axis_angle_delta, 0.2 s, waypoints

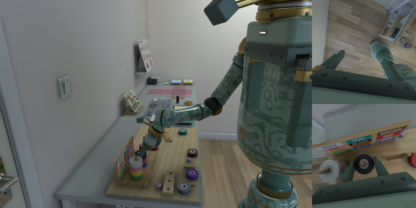R 536 -137 92, 53 -7 -85, -14 -99 0, 52. L 292 449 500, 0 0 -100, 0 -100 0, 110. Base. Camera 441 725 611, 2 -95 -31, -100 -1 -3

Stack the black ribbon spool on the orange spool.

right position: 0.1 0.0 0.0; gripper: 6.3
left position: -0.1 0.0 -0.1; rotation: 0.59 -0.73 -0.35 0.2
